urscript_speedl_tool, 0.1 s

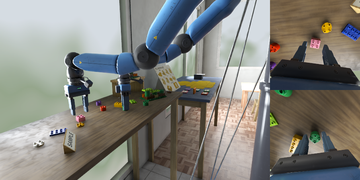R -61 266 837, 0 100 0, 23 0 -97, 43. L -261 239 710, 0 100 0, -75 0 -67, 50. Base. Camera 1198, -1 21 98, 100 4 0

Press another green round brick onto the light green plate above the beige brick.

speedl(in_tool([0.000, 0.000, 0.000, 0.00, 0.00, 0.00]), a=5) # right
rq_move(139) # right
speedl(in_tool([0.000, 0.000, 0.000, 0.00, 0.00, 0.00]), a=5) # left
rq_move(120) # left
set_base([0.000, 0.000, 0.00])
